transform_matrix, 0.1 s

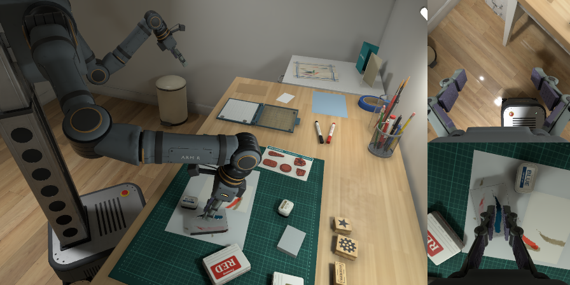R 330 -582 41, -29 18 -94, 52 86 0, 13. L 548 217 130, 50 0 -87, 0 -100 0, 106. Camera 131 -1028 646, 34 72 -61, 91 -42 1
right matrix: -0.803 0.519 -0.295 0.330 0.487 0.855 0.179 -0.582 0.345 0.001 -0.939 0.041; gripper: 0.013
left matrix: 0.865 0.000 0.501 0.548 0.001 -1.000 -0.001 0.217 0.501 0.001 -0.865 0.130; gripper: 0.106

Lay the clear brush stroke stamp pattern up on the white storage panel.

right matrix: -0.810 0.518 -0.274 0.329 0.477 0.855 0.206 -0.582 0.341 0.036 -0.939 0.041; gripper: 0.011
